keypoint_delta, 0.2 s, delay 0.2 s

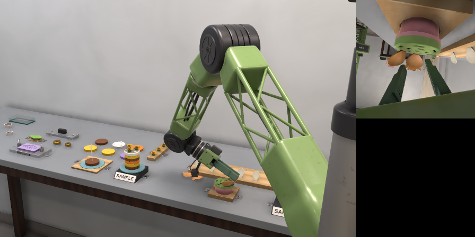R 212 624 1225, 81 47 -35, 20 34 92, 46. Base. Camera 695, 1 32 95, 100 -2 0

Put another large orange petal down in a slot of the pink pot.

R501489500 B500500500
